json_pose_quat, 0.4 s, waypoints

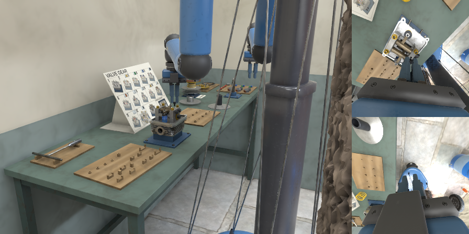R 283 -489 217, 0 0 -100, -81 -58 0, 16. L 342 27 179, 0 1 -100, -74 -67 0, 9. Base. Camera -498 917 484, 65 -70 -30, -73 -68 0
{"right": {"position": [0.283, -0.489, 0.217], "rotation": [0.001, -0.890, 0.456, 0.001], "gripper": 0.016}, "left": {"position": [0.342, 0.027, 0.179], "rotation": [0.002, -0.915, 0.404, 0.003], "gripper": 0.009}, "base": [0.000, 0.000, 0.000]}

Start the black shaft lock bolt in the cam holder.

{"right": {"position": [0.283, -0.489, 0.218], "gripper": 0.015}, "left": {"position": [0.342, 0.025, 0.172], "rotation": [0.002, -0.916, 0.402, 0.002], "gripper": 0.000}}
